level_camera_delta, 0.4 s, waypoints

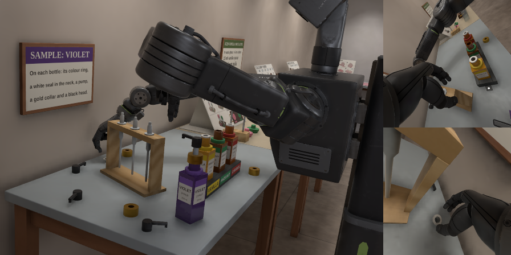R -239 402 1233, 1 100 0, -97 0 -25, 39, tips 13 13 104, 20 65 106, 5 65 105, -8 34 56, -17 33 50. L -32 217 992, 0 100 0, -1 0 -100, 37, tips 12 -15 104, 20 -64 106, 6 -64 105, -9 -34 55, -18 -33 50. Base. Camera 1249, 2 24 97, 100 -9 0

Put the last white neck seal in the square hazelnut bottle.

R499509500500501500499i500499500m500500500r500500500l500500501 L500500501500501500499t500500500i500500500r500500500l500500500 B500500500
